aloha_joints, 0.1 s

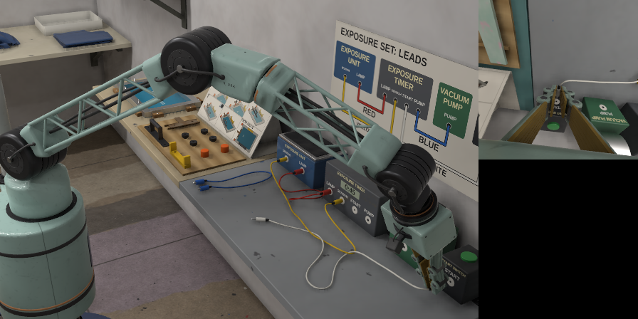R joints 58 55 59 25 56 -70, 707 -847 65, 42 1 -91, 0 100 1, 10. Torso joints 30. Base. Camera -151 -1519 886, 43 78 -46, 88 -48 0
[1.008, 0.951, 1.029, 0.445, 0.976, -1.225, 0.06, 0.030, 0.000, 0.000, 0.000]

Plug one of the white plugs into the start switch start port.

[1.001, 0.955, 1.026, 0.446, 0.965, -1.221, 0.00, 0.030, 0.000, 0.000, 0.000]
